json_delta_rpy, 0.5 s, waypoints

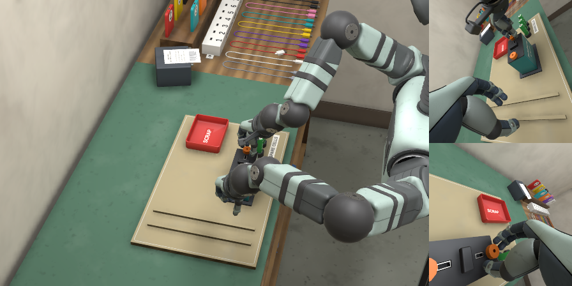R 477 -47 964, 0 0 -100, 60 -80 0, 28, tips 12 19 104, 20 60 105, 6 59 105, -8 34 56. L 471 198 1000, 0 0 -100, -57 82 0, 34, tips 13 -16 104, 20 -62 105, 5 -62 105, -8 -34 55. Base. Camera 265 1357 2236, 16 -73 -66, -97 -23 2

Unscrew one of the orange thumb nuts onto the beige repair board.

{"right": {"position": {"x": 1.1, "y": -0.5, "z": 0.2}, "rotation": {"roll": 0.0, "pitch": 0.0, "yaw": 0.1}, "grip": 0.26, "thumb": {"thumb_x": 0.0, "thumb_y": 4.2, "thumb_z": 0.0}, "index": {"index_x": 0.0, "index_y": -4.2, "index_z": 0.0}, "middle": {"middle_x": 0.0, "middle_y": -4.0, "middle_z": 0.0}, "ring": {"ring_x": 0.0, "ring_y": 0.0, "ring_z": 0.1}}, "left": {"position": {"x": -0.2, "y": 0.0, "z": 0.1}, "grip": 0.41, "thumb": {"thumb_x": 0.1, "thumb_y": 0.7, "thumb_z": 0.2}, "index": {"index_x": 0.5, "index_y": -0.4, "index_z": 0.2}, "middle": {"middle_x": 0.0, "middle_y": -0.2, "middle_z": 0.1}, "ring": {"ring_x": -0.8, "ring_y": 0.0, "ring_z": 0.1}}, "base": {"forward": -0.2, "left": -0.1, "turn_left": 0.0}}
